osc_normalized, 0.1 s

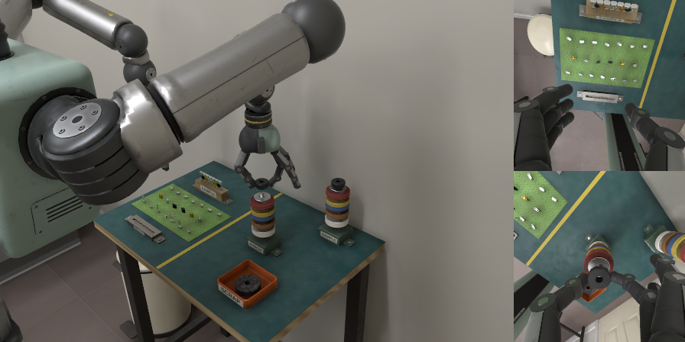R 520 -93 941, 0 -1 -100, 74 -67 0, 27, tips 0 -23 144, 23 77 145, 0 21 146, -23 79 145. L 435 210 934, 0 0 -100, 0 -100 0, 74, tips 0 46 145, 23 -46 146, 0 -45 147, -23 -45 146. Base. Camera -189 -775 1530, 62 61 -50, 68 -73 -5

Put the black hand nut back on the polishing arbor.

[0.001, -0.005, 0.002, 0.000, 0.000, 0.000, 0.82, 0.000, 0.000, 0.000, 0.000, 0.000, 0.000, 0.000, 0.000, 0.000, 0.000, 0.000, 0.000, 0.001, -0.004, 0.000, 0.000, 0.000, 0.000, -0.18, 0.000, 0.000, 0.000, 0.000, 0.000, 0.000, 0.000, 0.000, 0.000, 0.000, 0.000, 0.000, 0.000, 0.000, 0.000]
